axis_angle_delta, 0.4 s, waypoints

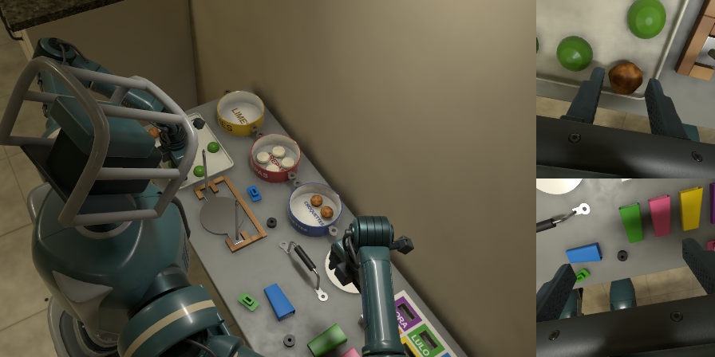R 401 -239 247, 1 0 -100, -2 -100 0, 110. L 286 352 42, 0 0 -100, 0 -100 0, 43. Base. Camera -15 -524 1214, 34 50 -80, 85 -52 4

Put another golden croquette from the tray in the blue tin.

right position: 0.0 0.0 0.0
left position: -0.1 0.0 -2.0
